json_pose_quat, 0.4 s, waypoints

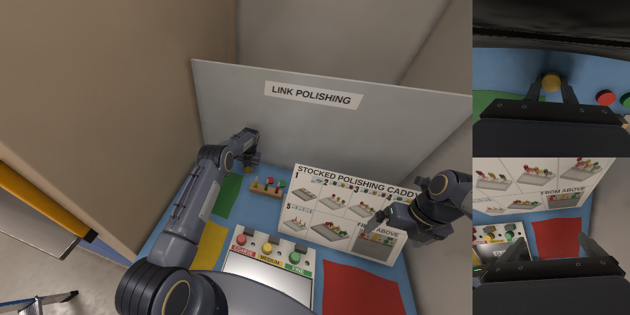R 384 -315 253, 0 0 -100, 0 -100 0, 110. L 681 176 13, 0 -1 -100, 0 -100 1, 38. Base. Camera 50 25 786, 65 22 -73, 32 -95 0
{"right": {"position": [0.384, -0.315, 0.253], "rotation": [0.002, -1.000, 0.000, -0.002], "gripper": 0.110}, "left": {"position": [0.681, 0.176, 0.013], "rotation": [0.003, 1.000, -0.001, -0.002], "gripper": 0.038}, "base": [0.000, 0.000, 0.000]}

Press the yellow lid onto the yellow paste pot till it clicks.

{"left": {"position": [0.681, 0.176, 0.018], "gripper": 0.000}}
